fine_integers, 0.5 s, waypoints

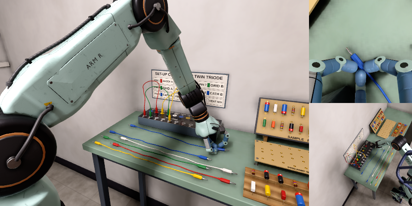R 557 -141 6, 26 -40 -88, -49 73 -47, 8, tips 0 -14 132, 12 7 133, -7 4 133. Base. Camera -66 -344 428, 71 61 -34, 64 -76 -3
55715,-14054,615,-8535,27961,-7082,838,0,-1431,13214,1205,746,13337,-689,422,13330,0,0,0

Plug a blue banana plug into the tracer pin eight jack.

55615,-14023,119,-8534,28019,-7016,0,0,-629,12691,-7,-50,12375,380,-187,12329,5,2,1
